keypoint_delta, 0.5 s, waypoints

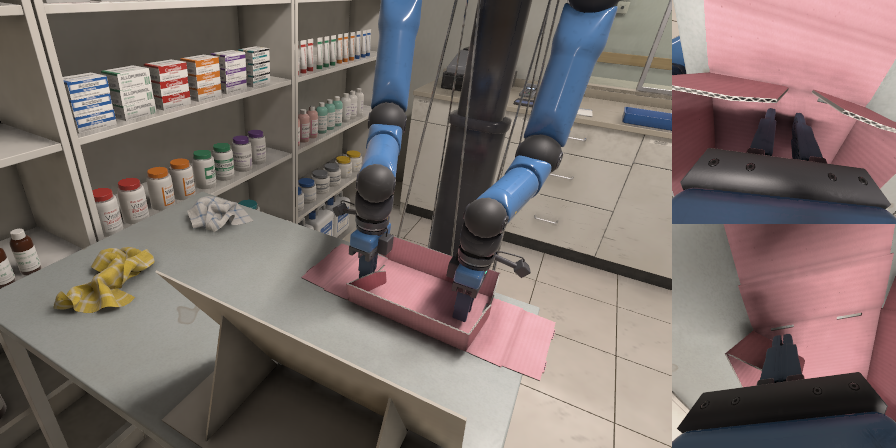R 93 573 772, 0 100 0, 53 0 85, 2. L 295 604 707, 0 100 0, -50 0 -87, 26. Base. Camera 1439, 2 50 87, 100 -4 0

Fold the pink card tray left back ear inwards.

R470456517497501498502501505 L500510499503500504499500497 B500500500
